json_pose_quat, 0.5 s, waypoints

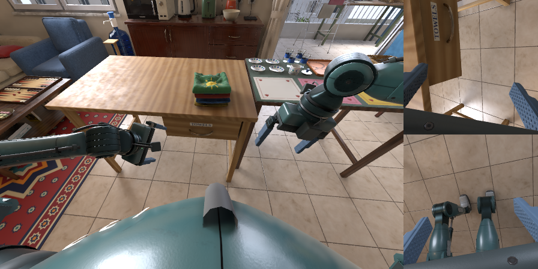R 381 -187 943, 1 18 -98, 0 -98 -18, 110. L 422 194 855, 60 -23 -77, -72 27 -64, 110. Base. Head 5 48. Camera 108 7 1272, 67 6 -74, 9 -100 0
{"right": {"position": [0.381, -0.187, 0.943], "rotation": [0.090, -0.996, -0.002, -0.004], "gripper": 0.110}, "left": {"position": [0.422, 0.194, 0.855], "rotation": [0.192, -0.532, 0.774, -0.283], "gripper": 0.110}, "base": [0.000, 0.000, 0.000], "head": [0.087, 0.839]}

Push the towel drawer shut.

{"right": {"position": [0.382, -0.187, 0.944], "rotation": [0.089, -0.996, -0.001, -0.006]}, "left": {"position": [0.401, 0.210, 0.883], "rotation": [0.179, -0.543, 0.780, -0.256]}, "head": [0.069, 0.832]}
